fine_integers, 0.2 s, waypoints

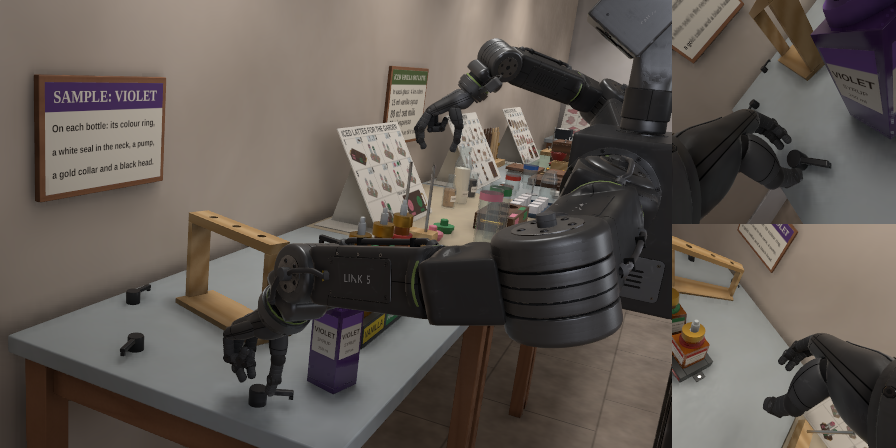R 430 -256 1091, 0 0 -100, 96 27 0, 46, tips 12 10 104, 20 69 105, 5 69 105, -9 33 55, -18 33 50. L 430 382 835, 0 0 -100, -94 33 0, 35, tips 13 -16 105, 20 -63 106, 5 -63 105, -9 -34 56, -18 -33 50. Base. Camera 14 1080 1249, 41 -88 -24, -89 -44 9
42958,-25561,109131,-19018,-24973,30,4606,1241,993,10437,1993,6857,10521,484,6862,10547,-859,3336,5501,-1767,3280,4985,42960,38191,83453,-18185,25599,-51,3494,1255,-1555,10475,2029,-6297,10574,518,-6319,10541,-881,-3390,5560,-1830,-3315,4965,0,0,0

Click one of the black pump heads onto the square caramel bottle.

42970,-25568,109119,-19019,-24969,29,4640,1225,960,10438,2007,6798,10521,482,6798,10548,-865,3336,5457,-1817,3307,4898,42944,38221,81928,-18187,25583,-62,2543,1255,-2205,10475,2029,-5597,10573,518,-5719,10541,-889,-3396,5573,-1811,-3314,4966,-10,-1,0
